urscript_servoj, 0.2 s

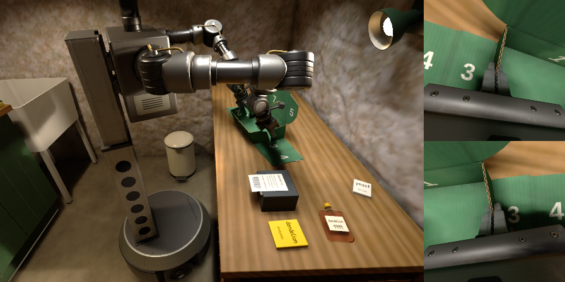R joints 93 32 -120 114 -58 -38 -12, 546 -227 42, 49 -1 -87, -1 -100 0, 2. L joints 95 -4 -124 91 -58 -27 4, 582 11 42, 53 -1 -85, -2 -100 0, 2. Torso joints 719. Base. Camera -48 -907 598, 32 76 -56, 91 -40 -2
servoj([1.6200, 0.5511, -2.0857, 1.9946, -1.0089, -0.6614, -0.2019]) # right
rq_move(250) # right
servoj([1.6603, -0.0730, -2.1563, 1.5893, -1.0143, -0.4724, 0.0751]) # left
rq_move(250) # left
set_torso([0.719])
set_base([0.000, 0.000, 0.0000])

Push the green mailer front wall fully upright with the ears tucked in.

servoj([1.6265, 0.5575, -2.0823, 2.0022, -1.0110, -0.6525, -0.2000]) # right
rq_move(213) # right
servoj([1.6551, -0.0513, -2.1874, 1.6268, -0.9572, -0.5403, 0.0165]) # left
rq_move(255) # left
set_torso([0.718])
set_base([0.000, 0.000, -0.0001])
